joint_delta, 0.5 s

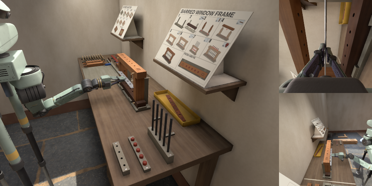R joints -109 46 93 133 -19 -30 60, 746 191 141, 100 0 1, 1 0 -100, 5. Torso joints 609. Base. Camera 444 -871 622, 33 81 -48, 93 -38 0

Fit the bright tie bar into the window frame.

R530495481481508499497495
